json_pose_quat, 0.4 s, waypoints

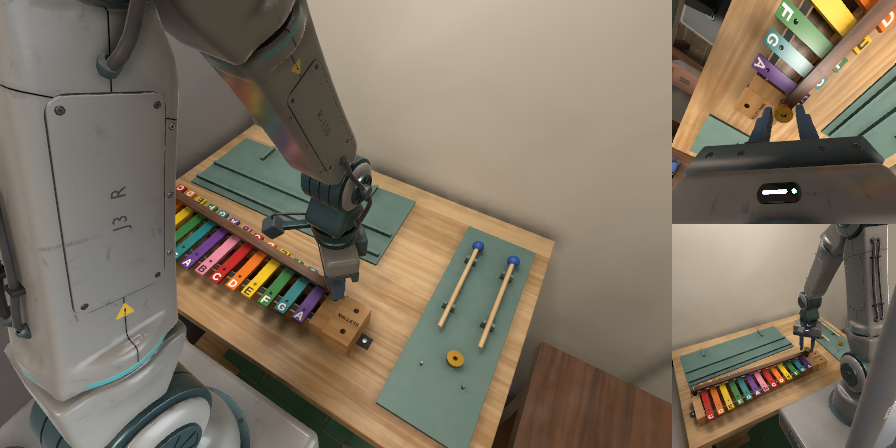R 371 -24 908, -1 0 -100, 73 69 -1, 33. Camera 67 -213 1436, 58 36 -73, 53 -85 1
{"arm": {"position": [0.371, -0.024, 0.908], "rotation": [0.004, -0.397, -0.918, 0.003], "gripper": 0.033}}

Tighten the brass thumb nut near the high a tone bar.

{"arm": {"rotation": [0.004, -0.390, -0.921, 0.002], "gripper": 0.018}}
